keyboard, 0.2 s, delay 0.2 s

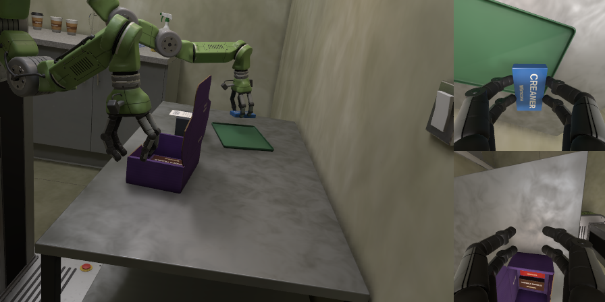R -164 342 860, 17 99 -3, -98 17 12, 43, tips 19 -29 147, 18 30 146, -18 30 147, -18 -30 147. L 125 409 1667, 18 98 8, -42 0 91, 47, tips 18 31 146, 18 -31 146, -18 -31 146, -18 31 146. Base. Camera 496, 5 34 94, 99 -15 0

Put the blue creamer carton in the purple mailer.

L> a32 r3 s44 e3 x15
